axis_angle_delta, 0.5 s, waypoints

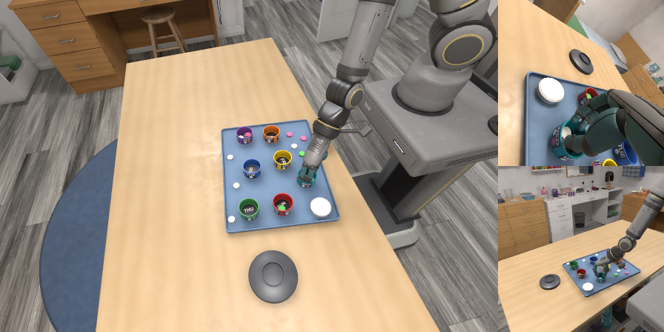R 387 107 51, 0 0 -100, 82 58 0, 16, tips 13 24 104, 21 54 105, 5 52 105. Base. Camera 597 437 606, -8 -58 -81, -97 23 -6

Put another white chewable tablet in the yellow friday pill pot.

position: -0.3 -13.4 0.2; rotation: 0.00 -0.02 -1.00 15.9; gripper: 3.2; thumb: 0.0 -0.7 0.0; index: -0.1 0.8 0.0; middle: 0.0 0.9 0.0
base: 0.0 0.0 0.0
